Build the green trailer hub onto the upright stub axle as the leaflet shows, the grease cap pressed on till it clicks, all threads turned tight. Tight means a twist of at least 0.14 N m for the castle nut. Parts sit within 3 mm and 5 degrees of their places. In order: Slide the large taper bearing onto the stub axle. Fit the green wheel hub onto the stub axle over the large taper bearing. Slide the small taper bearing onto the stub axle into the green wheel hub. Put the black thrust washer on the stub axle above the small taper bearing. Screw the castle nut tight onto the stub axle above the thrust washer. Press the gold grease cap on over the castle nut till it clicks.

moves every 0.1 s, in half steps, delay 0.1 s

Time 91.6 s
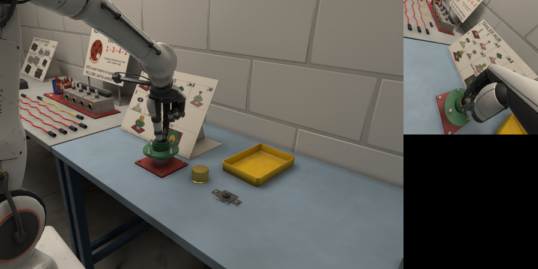C522 R471594476500600500505500600022t521540677i534582678m509582679r486557594l469555585e434488358

Rt503527492i497488496m499488495
Rr500500496l501501496
Rt503526492i498487496m500487494r500500496l501501497
Rr500500496l501501497
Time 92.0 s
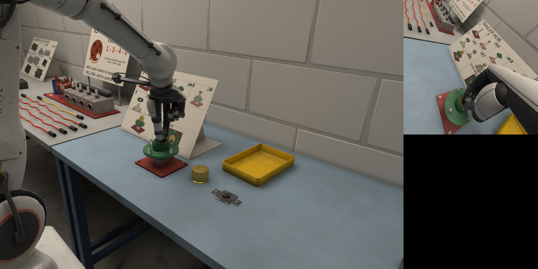C522 R471595476500600500505500600019t521543677i533582678m508583678r486557589l470556581e434488358

Rr499501496l500501497
hold
R499498499499508499500r500501496l500500497
R499498499499522499500r500501496l500501497
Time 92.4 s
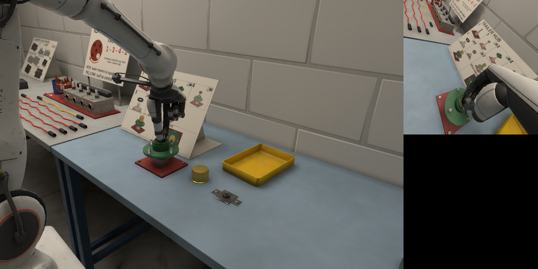C522 R471595476500600500505500600019t521542677i535582678m509583678r486558585l470558577e434488358

R500498497499532501500
R500498497500534500500t505527492i497489496r499502498l500501498
R499498499500536500500
R499498499499536499500t508526492m498485493r499502498
